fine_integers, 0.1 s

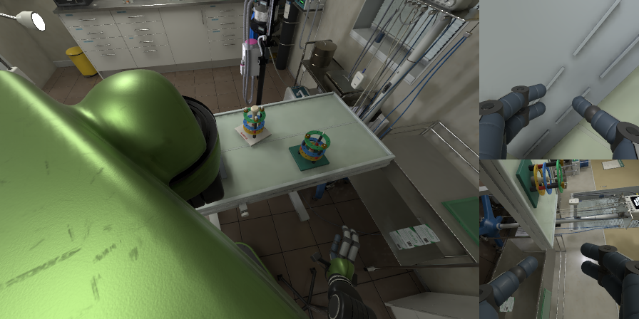R 408 -71 198, 90 40 -17, 16 7 99, 49, tips 0 -34 145, 12 33 146, -12 33 146. L 283 699 114, -2 -1 -100, 98 18 -2, 30, tips 0 24 146, 12 -23 147, -12 -23 147. Base. Head 52 57. Camera 75 57 812, 34 43 -84, 79 -62 0
40752,-7120,19755,10791,16629,14043,4930,0,-3357,14517,1152,3284,14641,-1151,3284,14641,28335,69926,11393,-20043,-24037,290,2968,0,2386,14560,1152,-2314,14706,-1151,-2269,14687,0,0,0,9065,9873

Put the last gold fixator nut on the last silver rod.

40759,-7130,19754,10802,16624,14044,4931,0,-3383,14520,1152,3311,14642,-1151,3311,14642,24050,74968,9841,-18184,-25431,313,3030,0,2396,14556,1151,-2286,14705,-1151,-2246,14684,-1,-7,3,9056,9875
